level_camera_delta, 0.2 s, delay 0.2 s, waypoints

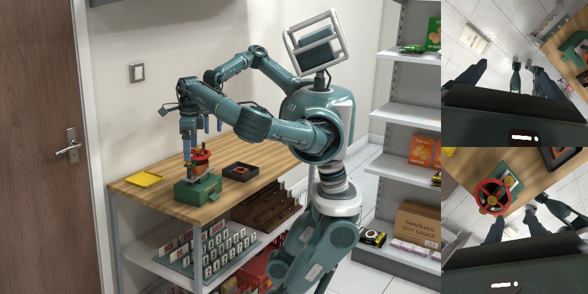R -31 610 1804, 0 100 0, 88 0 47, 46. L -97 550 1419, 0 100 0, 12 0 99, 110. Base. Camera 904, 0 35 93, 100 0 0

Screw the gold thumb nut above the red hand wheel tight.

R580492506500473499500 L500499500 B500500500
